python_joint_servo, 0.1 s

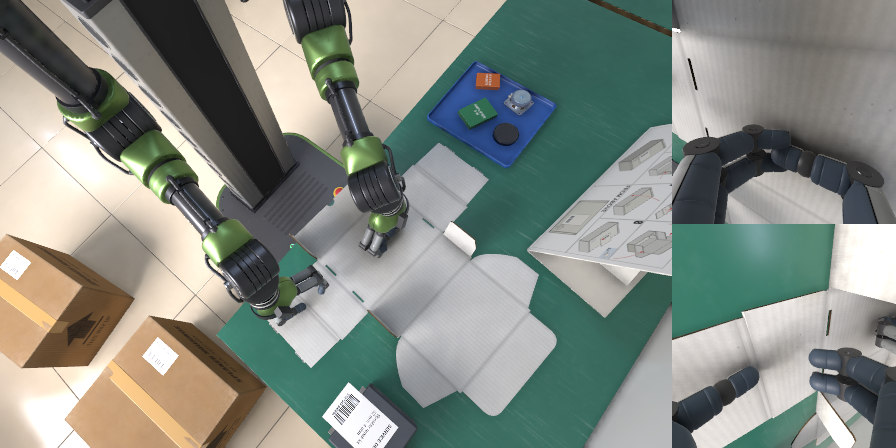R joints 7 -11 97 -13 -74 -81, 444 -225 18, 30 43 -85, 7 88 46, 42, tips 0 -30 128, 12 29 131, -12 29 131. L joints -33 11 71 -17 -82 -54, 485 -49 0, 14 -43 -89, 7 90 -42, 0, tips 0 -1 124, 12 -3 126, -12 -1 128. Torso joints 688. Base. Camera 627 -228 846, -29 18 -94, 76 64 -11
right.servo_j([0.117, -0.190, 1.686, -0.231, -1.286, -1.418])
right.gripper.move(0.042)
right.move_thumb(0.000, -0.030, 0.128)
right.move_index(0.012, 0.029, 0.131)
right.move_middle(-0.012, 0.029, 0.131)
left.servo_j([-0.570, 0.185, 1.234, -0.299, -1.431, -0.946])
left.gripper.move(0.000)
left.move_thumb(0.000, -0.001, 0.124)
left.move_index(0.012, -0.003, 0.126)
left.move_middle(-0.012, -0.001, 0.128)
torso.move(0.688)
base.move(0.000, 0.000, 0.000)

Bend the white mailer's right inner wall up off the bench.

right.servo_j([0.106, -0.188, 1.675, -0.221, -1.286, -1.407])
right.gripper.move(0.045)
right.move_thumb(0.000, -0.032, 0.130)
right.move_index(0.012, 0.030, 0.131)
right.move_middle(-0.012, 0.030, 0.131)
left.servo_j([-0.566, 0.181, 1.219, -0.302, -1.412, -0.945])
left.move_thumb(0.000, 0.001, 0.125)
left.move_index(0.012, -0.001, 0.128)
left.move_middle(-0.012, 0.000, 0.128)
torso.move(0.687)
